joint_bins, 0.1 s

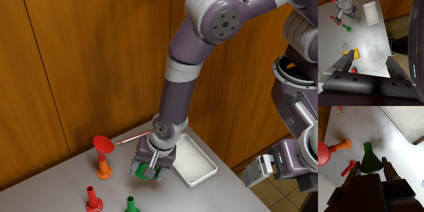R joints 6 33 62 76 56 -9 56, 428 -258 99, 23 -16 -96, -85 45 -27, 63. L joints -23 -3 18 133 40 29 62, 284 17 374, 2 -35 -94, -96 25 -11, 94. Torso joints 929. Camera 604 241 872, -28 -66 -70, -92 39 0

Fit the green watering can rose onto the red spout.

129 112 143 119 131 130 145 146 128 128 128 128 128 128 128 255 128
